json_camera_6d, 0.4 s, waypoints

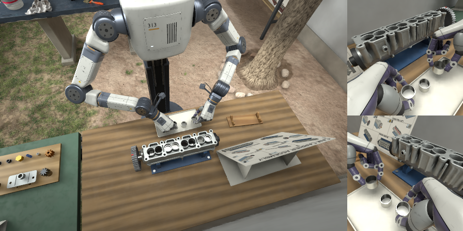R 2 49 991, 39 16 91, 61 69 -38, 17, tips 15 23 124, 15 67 125, 7 44 63, -10 41 57, -21 40 52. L 124 18 1006, -51 38 77, 10 -87 49, 16, tips 15 -26 124, 15 -69 125, 7 -45 63, -10 -41 57, -22 -41 52. Base. Camera 950, 1 -49 -87
{"right": {"position": [0.002, 0.049, 0.991], "rotation": [0.693, -0.701, -0.167, 0.609, 0.694, -0.384], "gripper": 0.017, "thumb": [0.015, 0.023, 0.124], "index": [0.015, 0.067, 0.125], "middle": [0.007, 0.044, 0.063], "ring": [-0.010, 0.041, 0.057], "little": [-0.021, 0.040, 0.052]}, "left": {"position": [0.124, 0.018, 1.006], "rotation": [-0.855, -0.329, -0.401, 0.104, -0.866, 0.489], "gripper": 0.016, "thumb": [0.015, -0.026, 0.124], "index": [0.015, -0.069, 0.125], "middle": [0.007, -0.045, 0.063], "ring": [-0.010, -0.041, 0.057], "little": [-0.022, -0.041, 0.052]}, "base": [0.000, 0.000, 0.000]}

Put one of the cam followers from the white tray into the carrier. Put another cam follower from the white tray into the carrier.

{"right": {"position": [0.001, 0.008, 0.908], "rotation": [0.692, -0.702, -0.168, 0.610, 0.694, -0.382], "gripper": 0.002, "thumb": [0.016, 0.037, 0.121], "index": [0.017, 0.055, 0.122], "middle": [0.007, 0.045, 0.063], "ring": [-0.011, 0.042, 0.056], "little": [-0.021, 0.041, 0.051]}, "left": {"position": [0.123, -0.023, 0.916], "rotation": [-0.855, -0.330, -0.400, 0.105, -0.866, 0.489], "gripper": 0.001, "thumb": [0.016, -0.039, 0.121], "index": [0.017, -0.055, 0.122], "middle": [0.007, -0.045, 0.064], "ring": [-0.011, -0.043, 0.056], "little": [-0.022, -0.042, 0.051]}, "base": [0.000, 0.000, 0.000]}
